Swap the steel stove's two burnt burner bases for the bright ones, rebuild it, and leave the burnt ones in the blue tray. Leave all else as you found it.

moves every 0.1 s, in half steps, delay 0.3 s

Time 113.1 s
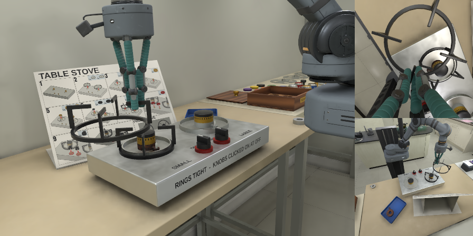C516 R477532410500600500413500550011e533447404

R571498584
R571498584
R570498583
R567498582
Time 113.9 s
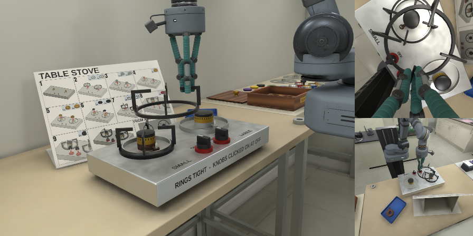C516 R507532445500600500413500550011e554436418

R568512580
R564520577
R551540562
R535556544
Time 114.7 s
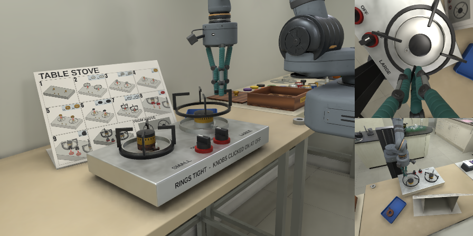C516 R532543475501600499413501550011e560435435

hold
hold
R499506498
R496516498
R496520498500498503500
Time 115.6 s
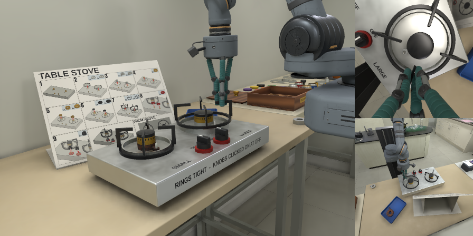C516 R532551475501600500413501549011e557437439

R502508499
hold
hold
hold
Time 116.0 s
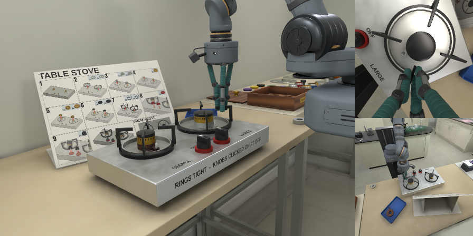C516 R532555475500600499413500549011e556439440

hold
R500502500500502497516
hold
hold
hold
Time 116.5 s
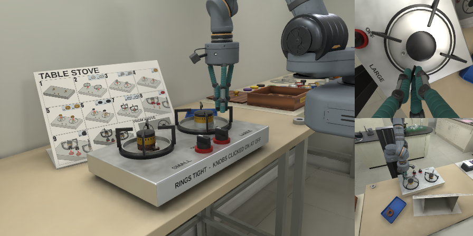C516 R532555475499600500413500549011e556439441

hold
hold
hold
hold
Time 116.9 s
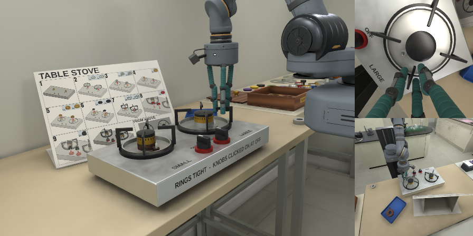C516 R532555475500600500413500550027e555439441

R500492500
R500484500
R500480500
R498476497500498500510
R488468486
R474466474500500500500
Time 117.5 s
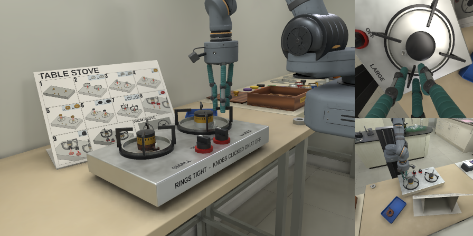C516 R532553475500600500413500550027e556439440

R454474454
R438488439
R429496430
R428500428
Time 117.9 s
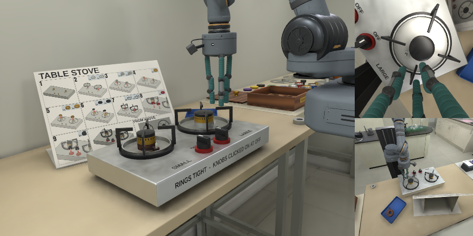C516 R530547472500600500413500549037e557437435

R429500430
R429500430
R429500430
R429500430
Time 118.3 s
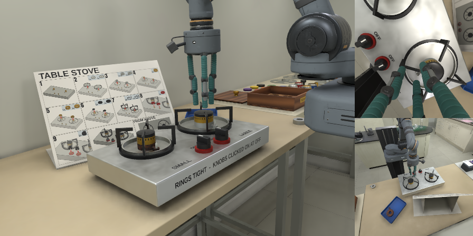C516 R516545458501600500413501549037e552438427

R433502435
R439502440
R454504454
R469504470
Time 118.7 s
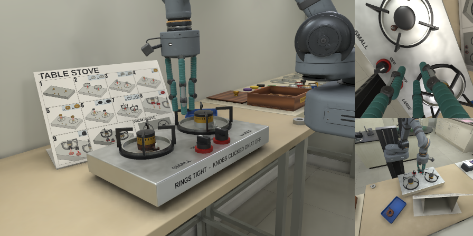C516 R500545443501600501413501549037e544440421

R486502488
hold
R500500500
hold
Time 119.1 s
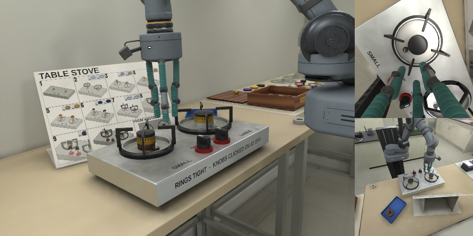C516 R490546433501600501413501550037e538444417

R500504500498500501492
R501514502500502500500
R503526500500504500500
R502532499
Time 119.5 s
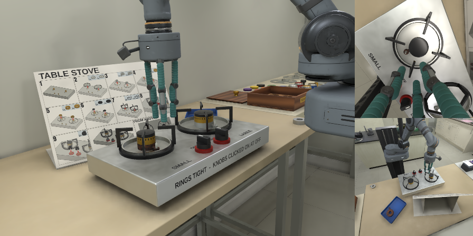C516 R489546433500600500413500549037e538444416

R500532500
R500524500
R500516500500500500472
hold
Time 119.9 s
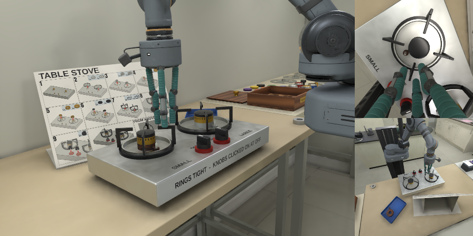C516 R490551433500600500414500551029e536445417

R500502500500498500500
hold
R500500500500498500500
hold
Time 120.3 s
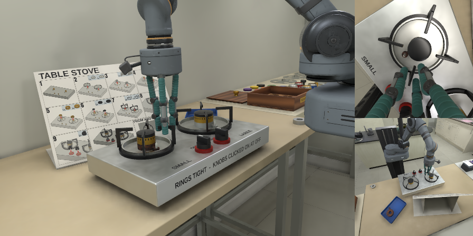C516 R490555433500600500414500551023e535447417

hold
R500486500
R500472500
R498458501
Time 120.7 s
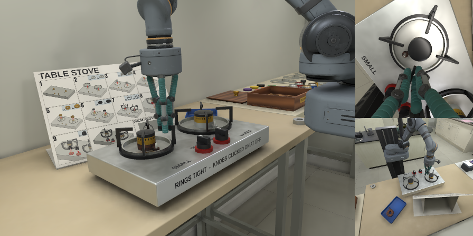C516 R490555433500600500413500550011e535447417

R500450500
R495440493
R486436483
R470446465
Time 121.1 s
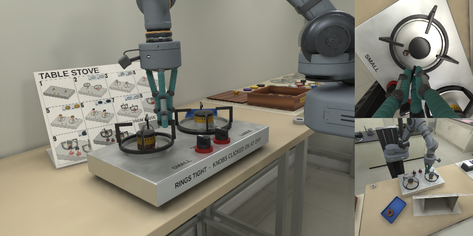C516 R490550433501600500413501550011e536445417

R453460443
R441482426
R434498419
R433512418
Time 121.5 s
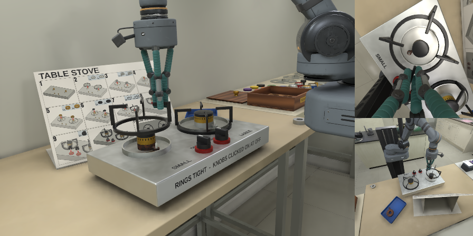C516 R486538429501600500413501550011e539442415

R434522419
R436534423
R440546428
R444560434
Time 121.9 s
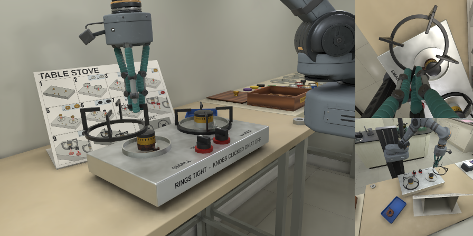C516 R473536413502600501413501550010e529449408

R451570444
R463582458
R475590471
R485580486
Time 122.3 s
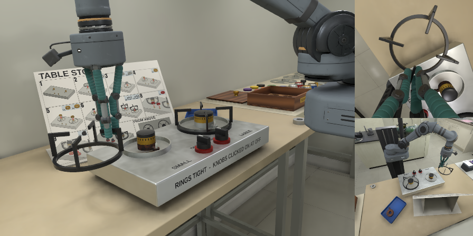C516 R460546397502600501413501550010e517462400

R491564494
R494544499
R498528501
R498516501
